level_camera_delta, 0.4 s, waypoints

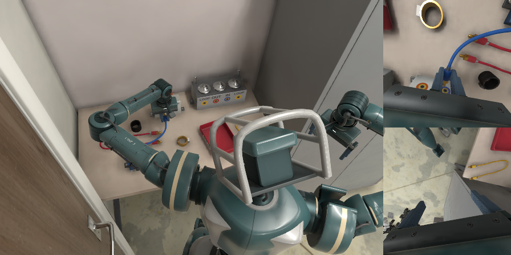R 444 790 519, 7 99 7, -64 -1 77, 110. L -114 1047 820, -2 100 4, -97 -1 -23, 17. Base. Camera 1107, 1 81 59, 100 -1 0

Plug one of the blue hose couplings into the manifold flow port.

L494503509500500500483 B500500500
